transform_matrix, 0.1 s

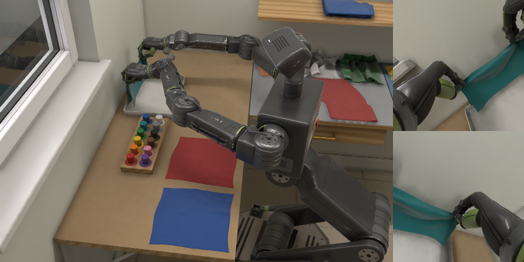R 763 -311 147, 51 4 -86, 86 1 51, 0, tips 16 49 121, 24 53 124, 6 53 124, -10 43 56, -22 42 51. L 719 -114 142, 49 -4 -87, -87 -1 -49, 0, tips 13 -47 120, 23 -45 124, 5 -58 123, -10 -43 56, -22 -42 51. Base. Camera -163 1258 1141, 31 -72 -62, -92 -38 -1
right matrix: -0.034 0.861 0.508 0.763 0.999 0.013 0.044 -0.311 0.031 0.509 -0.860 0.147; gripper: 0.000; thumb: 0.016 0.049 0.121; index: 0.024 0.053 0.124; middle: 0.006 0.053 0.124; ring: -0.010 0.043 0.056; little: -0.022 0.042 0.051
left matrix: -0.011 -0.869 0.495 0.719 -0.999 -0.008 -0.037 -0.114 0.036 -0.495 -0.868 0.142; gripper: 0.000; thumb: 0.013 -0.047 0.120; index: 0.023 -0.045 0.124; middle: 0.005 -0.058 0.123; ring: -0.010 -0.043 0.056; little: -0.022 -0.042 0.051
base: 0.000 0.000 0.000

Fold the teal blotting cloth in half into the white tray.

right matrix: -0.034 0.861 0.508 0.762 0.999 0.013 0.045 -0.311 0.032 0.509 -0.860 0.148; thumb: 0.019 0.065 0.112; index: 0.021 0.042 0.120; middle: 0.005 0.044 0.118; little: -0.021 0.042 0.051
left matrix: -0.011 -0.869 0.495 0.719 -0.999 -0.008 -0.036 -0.114 0.036 -0.495 -0.868 0.143; thumb: 0.018 -0.062 0.113; index: 0.019 -0.034 0.118; middle: 0.006 -0.050 0.120; ring: -0.011 -0.042 0.056
